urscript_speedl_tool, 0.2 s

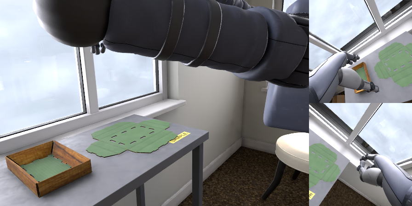R 85 15 932, 0 100 0, -81 0 58, 0, tips 33 78 94, 29 110 121, 5 40 64, -10 38 59, -22 37 55. L -101 18 644, 0 100 0, 81 0 -58, 96, tips 37 0 125, 21 -110 122, 4 -111 125, -13 -109 121, -28 -104 102. Camera 1115, -1 25 97, 100 4 0

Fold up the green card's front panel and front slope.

speedl(in_tool([0.000, 0.000, 0.000, 0.00, 0.00, 0.00]), a=5) # right
rq_move(255) # right
set_thumb([0.000, 0.000, 0.000]) # right
set_index([0.000, 0.000, 0.000]) # right
set_middle([0.000, 0.000, 0.000]) # right
set_ring([0.000, 0.000, 0.000]) # right
set_little([0.000, 0.000, 0.000]) # right
speedl(in_tool([0.000, 0.000, 0.000, 0.00, 0.00, 0.00]), a=5) # left
rq_move(119) # left
set_thumb([0.034, -0.289, -0.164]) # left
set_index([0.017, -0.097, -0.081]) # left
set_middle([0.000, -0.138, -0.085]) # left
set_ring([-0.016, -0.118, -0.076]) # left
set_little([-0.033, -0.054, -0.046]) # left
